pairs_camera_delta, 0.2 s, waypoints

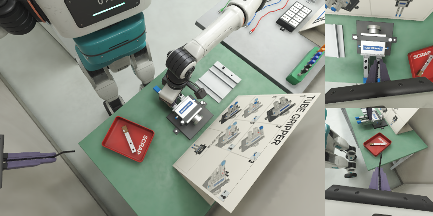R -343 153 532, 53 15 83, 25 91 -32, 4. L 40 -26 688, -3 34 94, -54 78 -30, 8. Base. Camera 703, 3 -34 -94

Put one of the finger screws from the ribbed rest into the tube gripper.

R: position x=+0 y=+0 z=+0 grip=-4 | L: position x=+1 y=+1 z=+2 rotation rx=-0.7 ry=+9.1 rz=+24.9 grip=-8 | base forward=+0 left=+0 turn_left=+0.0
